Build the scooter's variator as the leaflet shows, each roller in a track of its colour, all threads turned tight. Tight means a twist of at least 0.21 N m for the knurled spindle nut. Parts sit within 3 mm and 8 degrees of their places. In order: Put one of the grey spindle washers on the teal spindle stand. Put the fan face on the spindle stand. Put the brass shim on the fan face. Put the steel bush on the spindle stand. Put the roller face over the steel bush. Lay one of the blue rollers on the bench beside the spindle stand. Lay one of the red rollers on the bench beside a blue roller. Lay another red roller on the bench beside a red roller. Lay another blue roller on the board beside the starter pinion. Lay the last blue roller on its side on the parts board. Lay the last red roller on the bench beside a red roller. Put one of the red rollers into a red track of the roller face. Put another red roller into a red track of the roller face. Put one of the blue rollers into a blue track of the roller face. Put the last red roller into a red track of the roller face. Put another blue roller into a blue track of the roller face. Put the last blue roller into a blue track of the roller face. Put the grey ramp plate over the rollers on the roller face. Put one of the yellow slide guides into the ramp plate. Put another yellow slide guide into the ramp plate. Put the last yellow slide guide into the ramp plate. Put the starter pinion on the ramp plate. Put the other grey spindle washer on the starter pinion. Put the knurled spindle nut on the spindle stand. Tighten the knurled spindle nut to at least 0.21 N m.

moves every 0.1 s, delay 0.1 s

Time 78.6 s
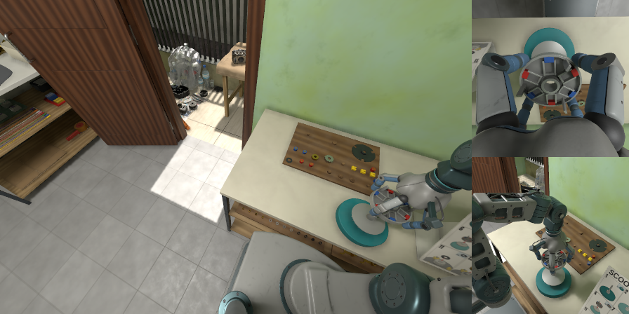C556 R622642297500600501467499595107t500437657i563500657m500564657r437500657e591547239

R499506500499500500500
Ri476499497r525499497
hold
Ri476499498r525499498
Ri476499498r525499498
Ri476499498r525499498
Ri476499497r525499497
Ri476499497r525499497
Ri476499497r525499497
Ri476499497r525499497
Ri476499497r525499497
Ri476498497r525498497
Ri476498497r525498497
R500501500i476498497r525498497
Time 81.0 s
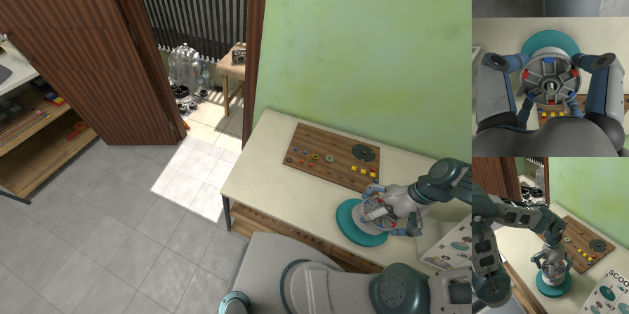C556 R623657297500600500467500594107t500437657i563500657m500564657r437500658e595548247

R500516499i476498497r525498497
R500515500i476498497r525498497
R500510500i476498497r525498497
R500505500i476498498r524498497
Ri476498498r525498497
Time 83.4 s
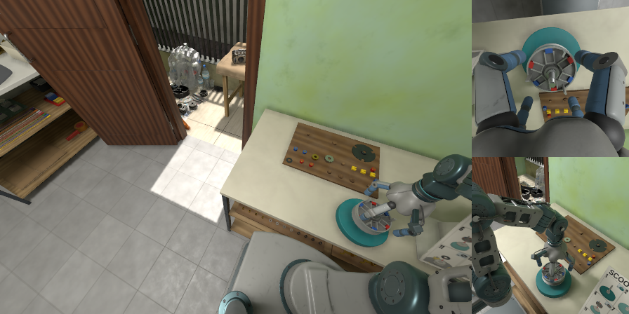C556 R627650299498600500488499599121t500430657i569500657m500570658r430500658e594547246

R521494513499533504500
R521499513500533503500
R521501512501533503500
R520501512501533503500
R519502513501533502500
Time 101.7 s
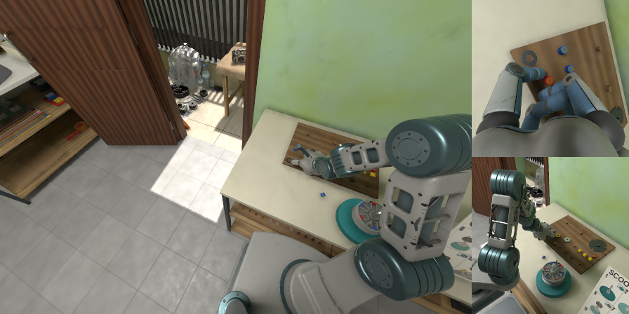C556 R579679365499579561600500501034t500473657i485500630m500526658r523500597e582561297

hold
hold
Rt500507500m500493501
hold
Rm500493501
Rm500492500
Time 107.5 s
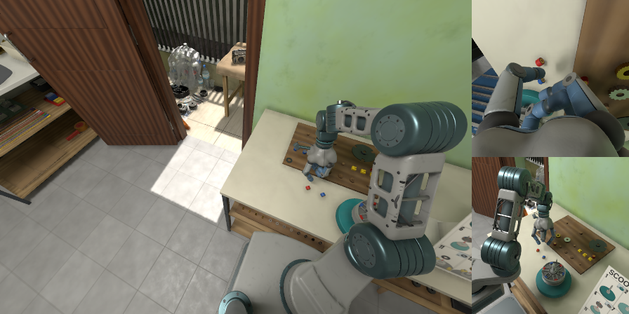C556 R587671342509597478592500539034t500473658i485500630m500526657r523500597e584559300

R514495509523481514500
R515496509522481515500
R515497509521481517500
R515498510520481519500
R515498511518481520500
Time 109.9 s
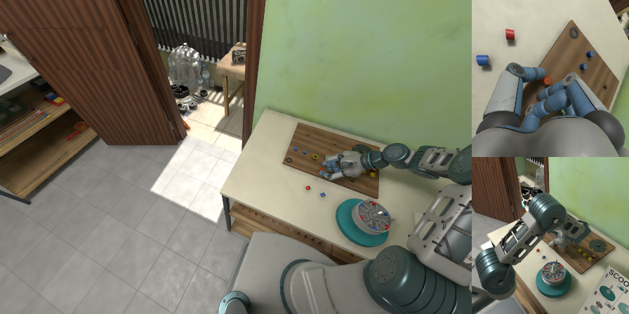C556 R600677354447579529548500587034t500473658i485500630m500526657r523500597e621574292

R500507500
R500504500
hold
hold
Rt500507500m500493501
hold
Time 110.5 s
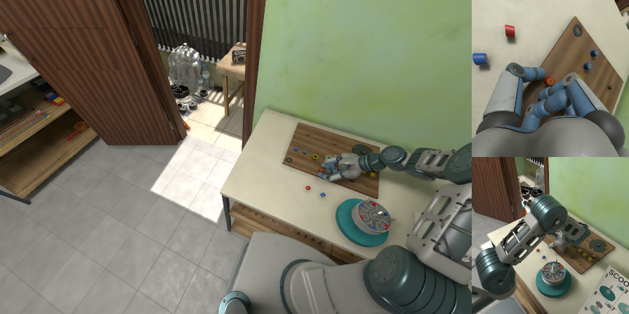C556 R600679354447579530549500587031t500475658i485500630m500525658r523500597e621575292

Rt500505500m500493501
Rm500493500
Rm500492499
Rm500493499
hold
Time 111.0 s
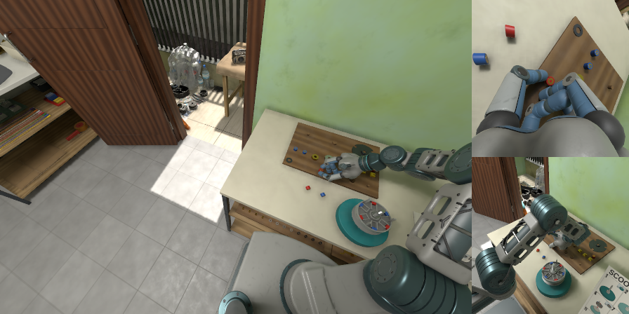C556 R600679354447579530549500587016t500480658i485500630m500515658r523500597e621575292

Rm500494499
Rt500501499m500493498
Rm500492497
Rt500503498m500492496
Rt500505498m500492495
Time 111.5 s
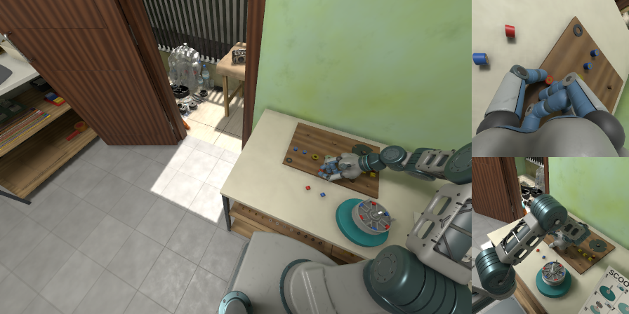C556 R600679354447579530549500587014t500478658i485500630m500511658r523500597e621575292

Rt500506498m500495496
R500496500e500502497
R500490500
R494487499497500495500
R482489498492500485500
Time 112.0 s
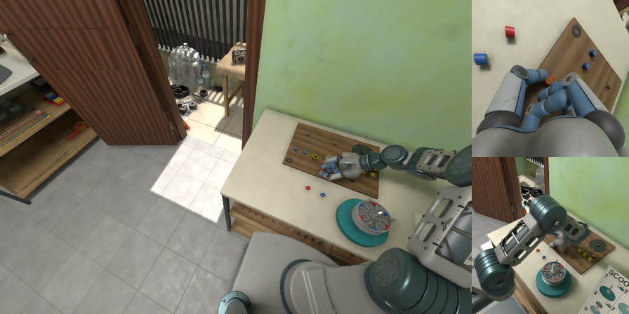C556 R600677354447580529549500587014t500480657i485500630m500512657r523500597e619573291

R472493498487500477500
R469497497485500473500
R469501496484500472500
R469502496484500472500
R468502497484500471500
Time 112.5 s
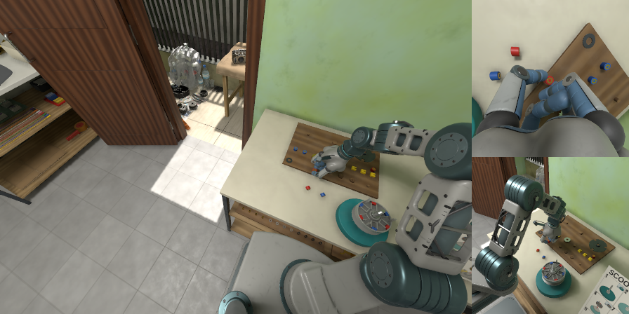C556 R585675351490599505549501587014t500480657i485500630m500512657r523500597e591561296

R468502497484500471500
R468503497484500471500
R468503497485500471500
R468504496485500471500
R469505496485500472500
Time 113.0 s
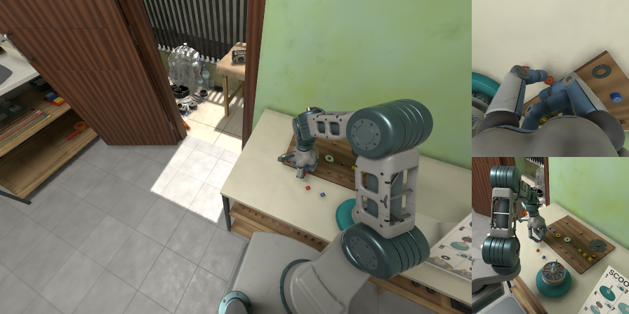C556 R572676349534592481549500587014t500480657i485500630m500512657r523500597e559568315

R474508496487500477500
R481511497491500483500
R490512497495499490500
R496511499498499495500
R499508500
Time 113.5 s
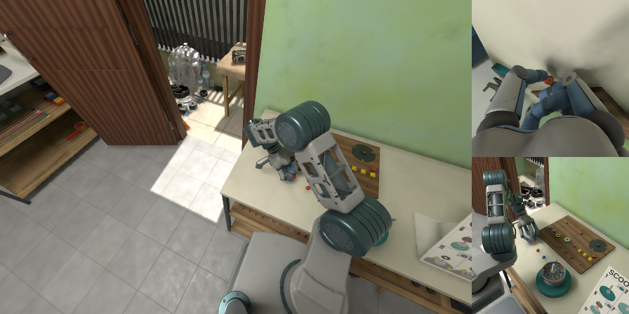C556 R563680347560573467549500587014t500480657i485500630m500512657r523500597e537582327

R500504500
hold
hold
hold
Rt500492500m500507500
Rt500486499
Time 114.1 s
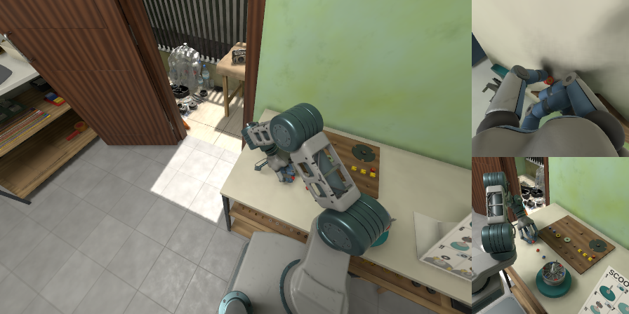C556 R563682347560573467548500587014t500480657i485500630m500513657r523500597e537582327

Rt500488498m500507500
Rt500496500m500507499
Rt500504501m500508500
Rt500505501
Rt500504501
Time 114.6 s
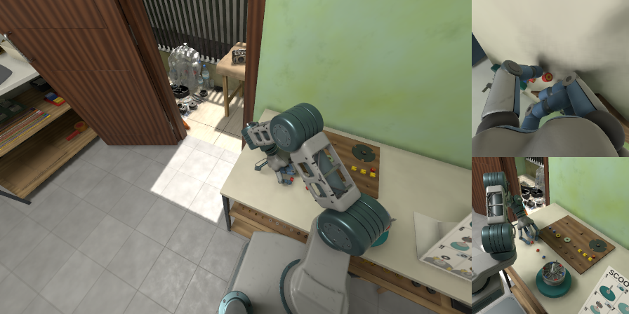C556 R563682347560573467548500587034t500471657i485500630m500525657r523500597e537582327

hold
Rt500501500
hold
hold
hold
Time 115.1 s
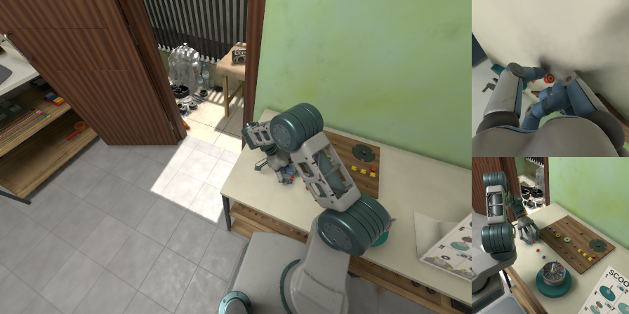C556 R563682347560573467548500587034t500473657i485500630m500526657r523500597e537582327

hold
R500493500
R500485501500500501500
R503477507504497507500e520480484
R507474514507494515500e538469475
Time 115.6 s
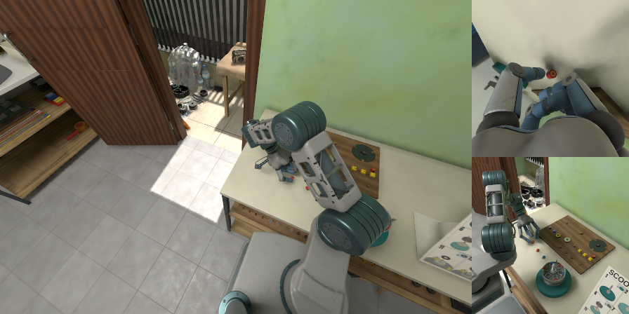C556 R563677348558576469547500588034t500473657i485500630m500526657r523500597e540578324

R512480520510491522500
R513488525511490526500
R512493528511489529500
R513495528511489531500
R513496528510489531500
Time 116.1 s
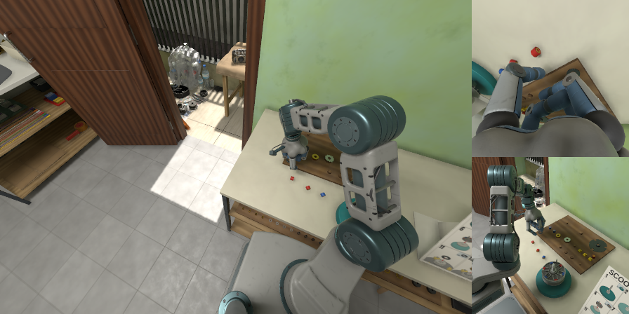C556 R568670362520598493530500595034t500473657i485500630m500526657r523500597e568564311

R513496529508489531500
R513496530507489532500
R514496530506489533500
R515497529504489532500
R514499529503489531500
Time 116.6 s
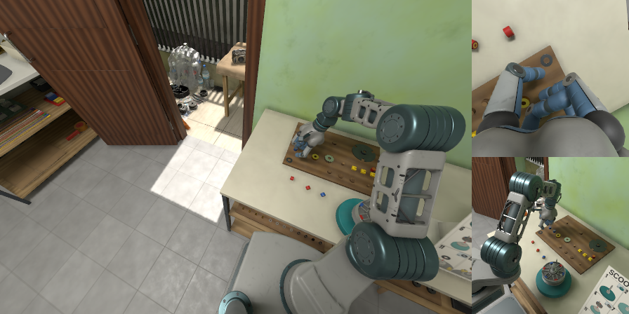C556 R574668379461592503508500600034t500473657i485500630m500526657r523500597e594571315

R512505525502490527500
R510510519501492522500
R505513509500496514500
R501514502e508527510
R499508499e504512502
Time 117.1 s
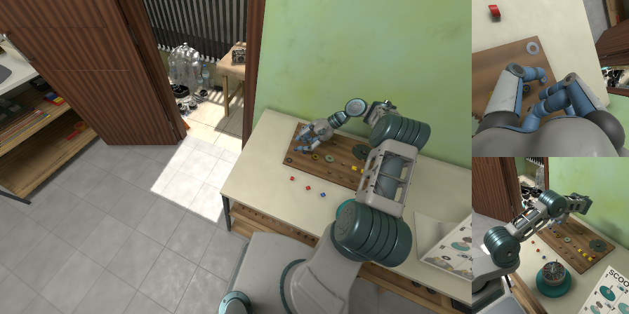C556 R576671385439579499499500600034t500473657i485500630m500526657r523500597e607594329

hold
hold
hold
hold
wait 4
R500505500
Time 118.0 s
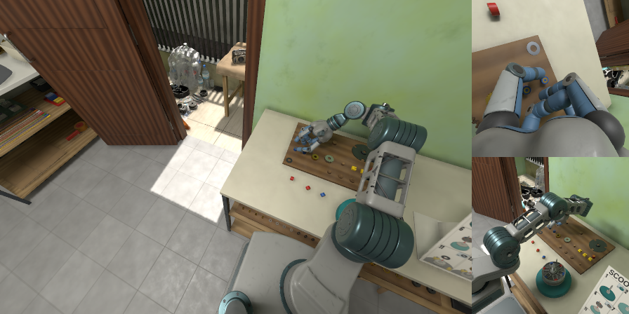C556 R576672385439579499499500600034t500473657i485500630m500526657r523500597e607595330

R500509500
R500513499
R500514499
R500511500
R501507501
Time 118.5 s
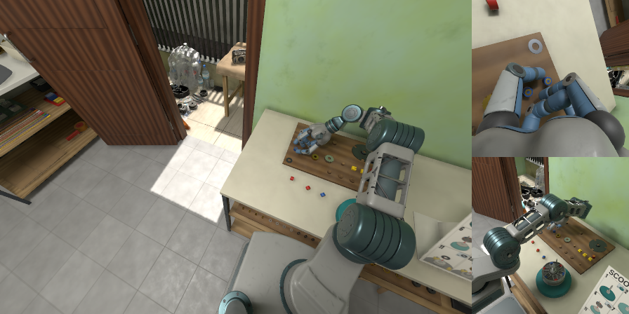C556 R576678385438579499499500600034t500473657i485500630m500526657r523500597e608598330

R500503500
hold
hold
hold
Rt500507500m500493501
hold
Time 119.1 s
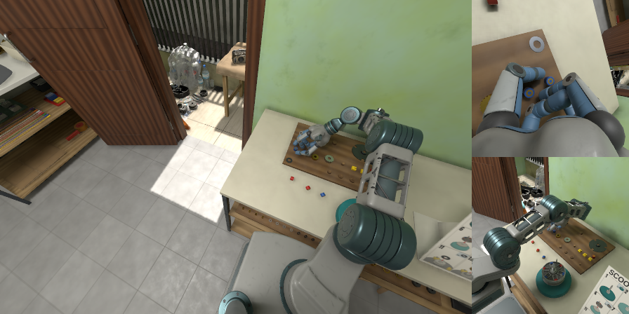C556 R576679385439579499499500600031t500475657i485500630m500525658r523500597e608598330

Rt500505500m500493501
Rm500493500
Rm500492499
Rm500493499
hold
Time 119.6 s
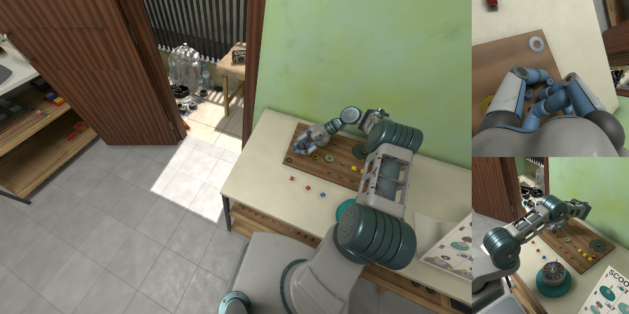C556 R576679385439579499499500600016t500480657i485500630m500515658r523500597e608598330

Rm500495499
Rt500501500m500493498
Rt500502500m500492497
Rt500503499m500491496
Rt500505498
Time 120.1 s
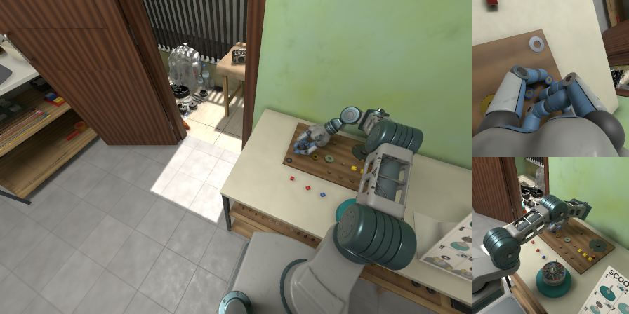C556 R576679385439579499499500600014t500478658i485500630m500511658r523500597e608598330

Rt500506497m500493495
R500497500
R500490500
R504484501500499495500
R510480502500499486500
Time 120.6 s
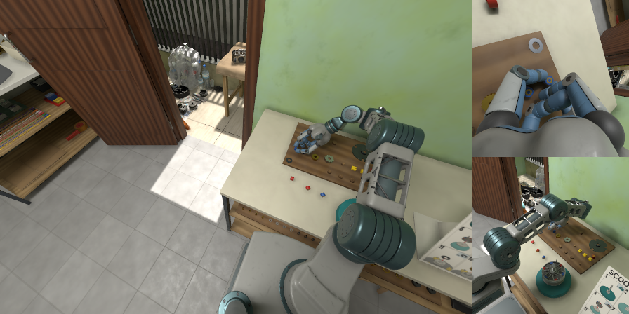C556 R577675386443582499498500600013t500480657i485500630m500512657r523500597e607595329

R515484502501500477500
R519491501501500471500
R521498502500500468500
R521501503500500467500
R520501503501500467500
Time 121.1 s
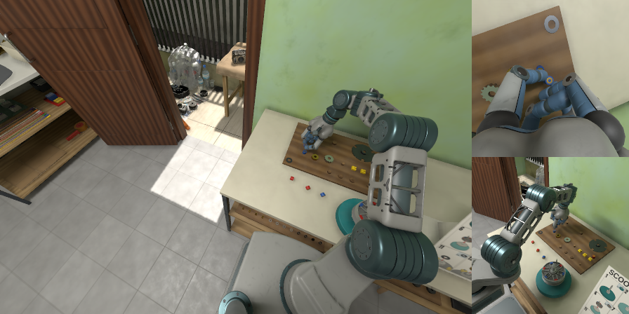C556 R589673387491600500498500600013t500480657i485500630m500512657r523500597e594582321

R520501503501500467500
R521503503501500466500
R521504503501500465500
R521504502500500465500
R521505502500500466500
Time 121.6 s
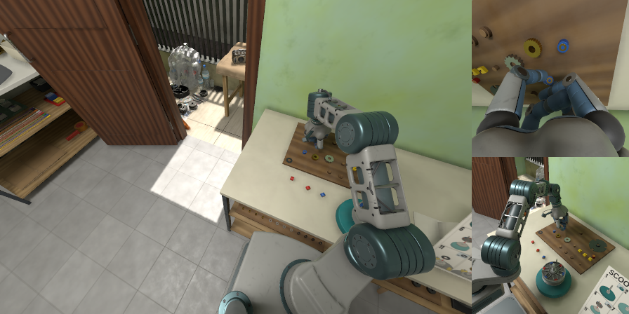C556 R601674388541591501498500600013t500480657i485500630m500512657r523500597e573584326

R518508502500500470500
R514511501500500477500
R508512500500500486500
R504512500
R501509500
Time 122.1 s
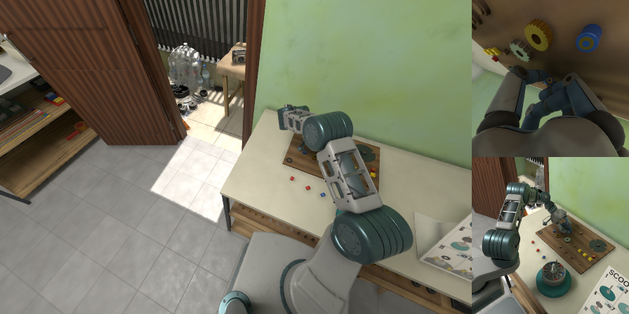C556 R607679389568573501498500600013t500480657i485500630m500512657r523500597e561594334

R500504500501500499500
hold
R500500500
hold
Rt500492500m500507500
Rt500486499
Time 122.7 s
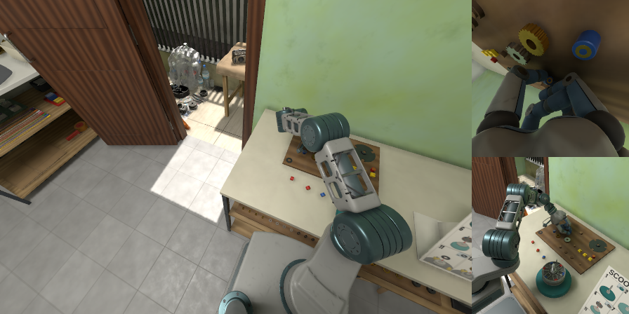C556 R607679389569572502498500600014t500479657i485500630m500512657r523500597e561595335

Rt500488498m500507500
Rt500496500m500507499
Rt500504501m500508500
Rt500506501
Rm500504501
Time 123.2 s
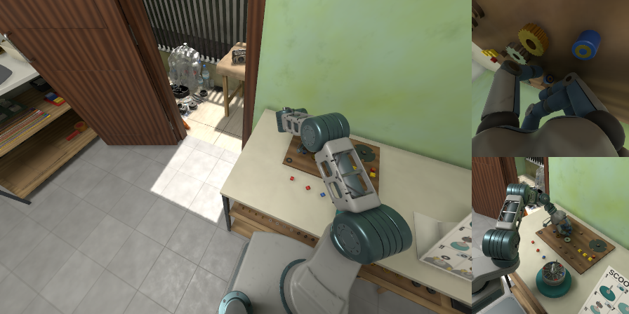C556 R607679389569572502498500600034t500471657i485500630m500524657r523500597e561595335

hold
hold
hold
R500492500
R499484500500500502500
R495482497499500513500e518479484
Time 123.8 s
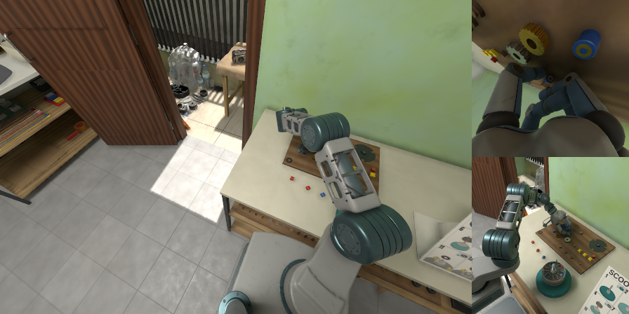C556 R607677389569573502498500600034t500473657i485500630m500526657r523500597e561593334

R490484495499500525500
R488487493500501532500
R486491493499500535500
R485494493499500536500
R487494493499500536500
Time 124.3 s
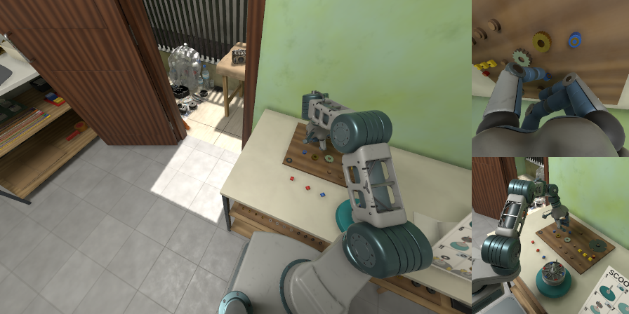C556 R600672386528596501498500600033t500473657i485500630m500526657r523500597e582581320

R488494492500500535500
R489495492500500534500e550500497
R488496492499500534500
R486497493499500535500
R487501493499500533500
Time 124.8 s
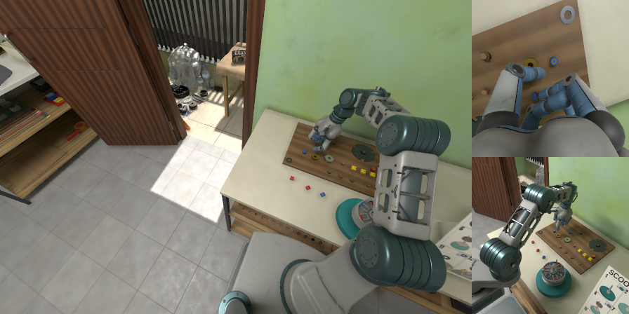C556 R591669383470596500499500600033t500473657i485500630m500526657r523500597e605583320

R489506493500500530500
R491510494500500521500
R495512496
R498509498500500504500
hold
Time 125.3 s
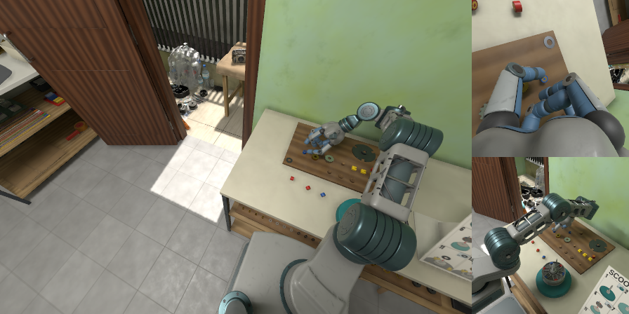C556 R586672381439580500499500600033t500473657i485500630m500526657r523500597e613594326

hold
hold
hold
hold
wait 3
R500504499
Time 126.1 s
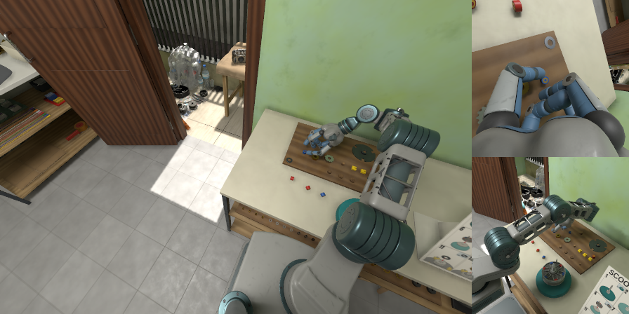C556 R586672381438579500499500600033t500473657i485500630m500526657r523500597e613595326

R500509499
R500512500
R500513500
R499511500
R500507500
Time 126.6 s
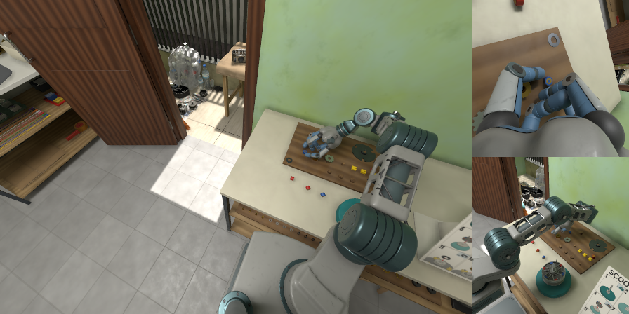C556 R586678380438579499499500600033t500473657i485500630m500526657r523500597e613597326

hold
hold
hold
R500500500t500507500m500493501
hold
Rm500493501
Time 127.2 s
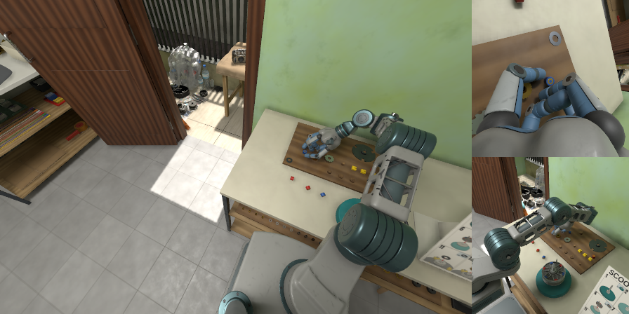C556 R586679380438579500499500600024t500478657i485500630m500521658r523500597e613598326

Rm500493500
Rm500492499
hold
Rm500495499
Rt500500501m500494498
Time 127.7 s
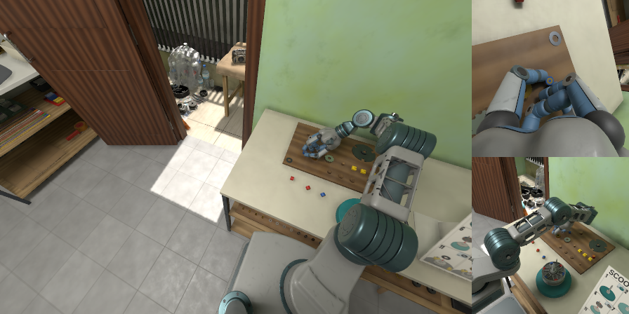C556 R586679380438579500499500600015t500479657i485500630m500514658r523500597e613598326

Rm500492497
Rt500502500m500491496
Rt500504499m500492496
Rt500506498
Rt500508496m500494497
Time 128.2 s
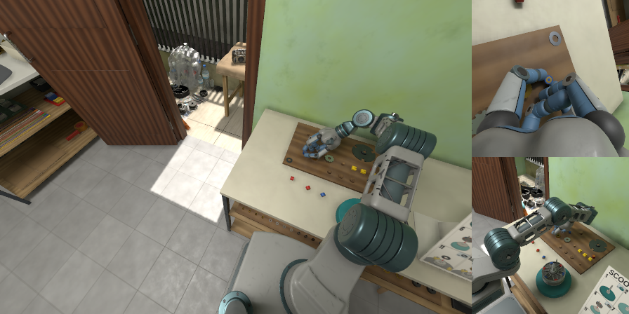C556 R586679380438579500499500600014t500478659i485500630m500511657r523500597e613598326

R500496500
R500489500500500499500
R499485503500500491500
R498488505500500479500e472455489
R497492505500499470500e458452487
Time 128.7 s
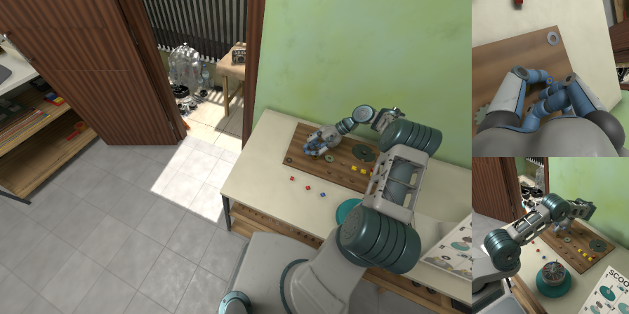C556 R586675382450586500499500600013t500480657i485500630m500513658r523500597e608588324

R497496505500499466500e450460486
R498498506501500465500
R498499507501500464500
R497500507501500463500
R496500507501500463500
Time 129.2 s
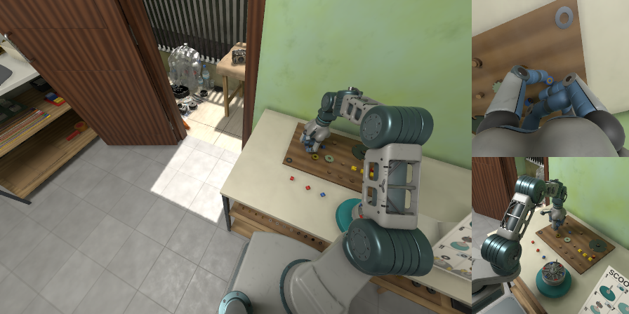C556 R587674385514599501498500600013t500480657i485500630m500513658r523500597e582575321

R496501506500500463500
R497502506500500463500
R497505507501500466500
R497508506501500471500
R499511503500500479500
